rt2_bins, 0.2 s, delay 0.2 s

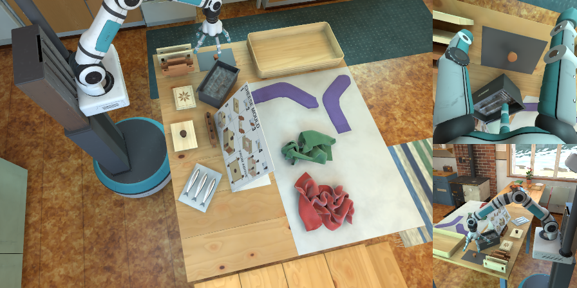R 653 151 149, 0 0 -100, 66 -75 0, 158, tips 0 -90 146, 109 -35 133, 53 72 147, -53 73 146, -113 -37 129. Base. Camera 326 -839 1252, 14 36 -92, 95 -32 2

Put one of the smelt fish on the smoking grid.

0 111 97 129 124 125 130 35 128 133 128 128 128 128 125 124 128 131 124 128 128 128 128 128 128 128
